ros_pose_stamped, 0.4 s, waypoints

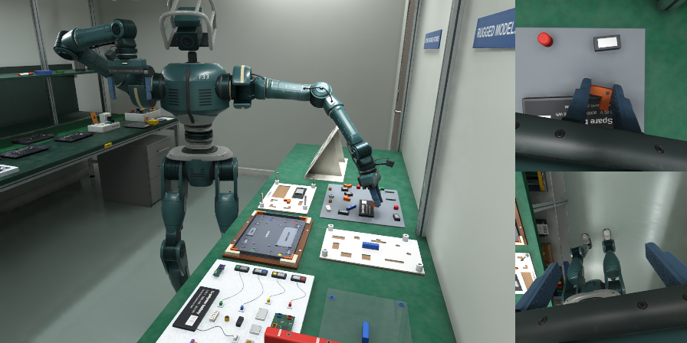R 392 -141 464, 0 0 -100, 0 -100 0, 110. L 321 750 62, 17 36 -92, 89 -46 -1, 27. Base. Camera 1614 321 616, -95 -3 -32, -3 100 0
right_pose: {position: {x: 0.3922, y: -0.1405, z: 0.4644}, orientation: {x: 1.000, y: 0.000, z: 0.000, w: 0.000}}
right_gripper: {position: 0.1100}
left_pose: {position: {x: 0.3209, y: 0.7496, z: 0.0620}, orientation: {x: -0.837, y: -0.507, z: -0.171, w: 0.111}}
left_gripper: {position: 0.0269}
base: {forward: 0.0000, left: 0.0000, turn_left: 0.000}

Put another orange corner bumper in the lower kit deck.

right_pose: {position: {x: 0.3922, y: -0.1406, z: 0.4645}, orientation: {x: 1.000, y: 0.000, z: 0.000, w: 0.000}}
left_pose: {position: {x: 0.3001, y: 0.5975, z: 0.1100}, orientation: {x: -0.810, y: -0.548, z: -0.171, w: 0.121}}
left_gripper: {position: 0.0000}
